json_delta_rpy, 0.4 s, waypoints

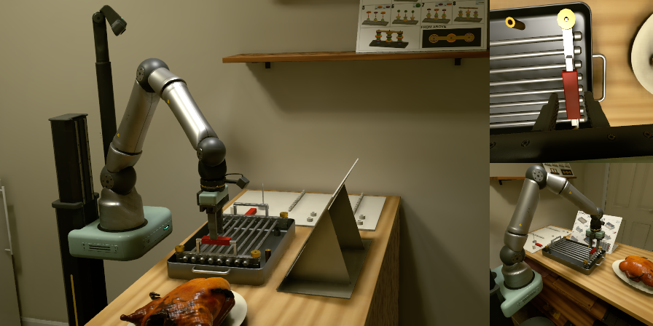R 464 -233 131, 1 0 -100, 3 -100 0, 36. Base. Camera 1052 -1712 690, -31 92 -23, 95 31 -4

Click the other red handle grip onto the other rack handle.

{"arm": {"position": {"x": -8.0, "y": 53.3, "z": 46.0}, "rotation": {"roll": -0.2, "pitch": 0.4, "yaw": 12.5}}, "base": {"forward": 0.0, "left": -0.4, "turn_left": 0.0}}
